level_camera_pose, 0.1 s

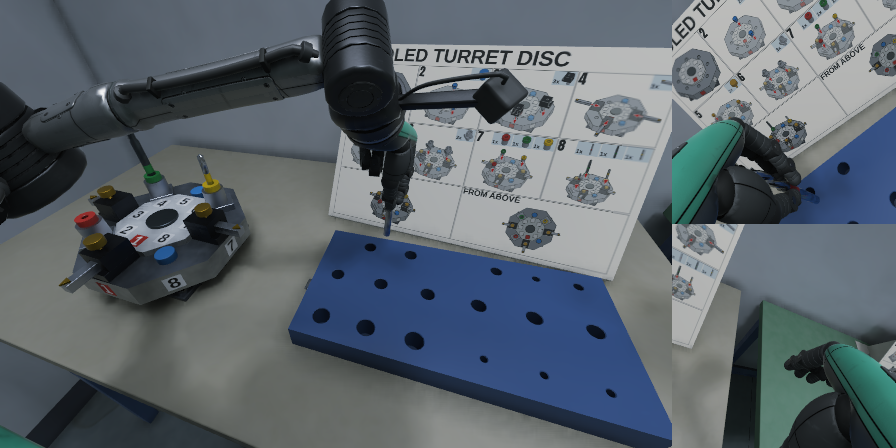R 473 82 86, -1 100 0, 67 1 74, 96, tips 15 -12 123, 21 106 124, 4 106 125, -13 107 122, -28 104 102. L 69 232 329, 0 100 2, -39 2 -92, 2, tips 16 -37 124, 24 -53 125, 7 -56 125, -10 -41 60, -22 -40 55. Base. Head 17 32. Camera 388, -3 64 77, 100 4 0
R618520272499600500567501574096t500500500i500500500m500500500r500500500l500500500 L517558332500600502461502408002t500500500i500500500m500500500r500500500l500500500 B500500500 E500500

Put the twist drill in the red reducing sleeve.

R618520272499600500567500574096 L500556334499600502465502406000t500496499m500504498l500501500
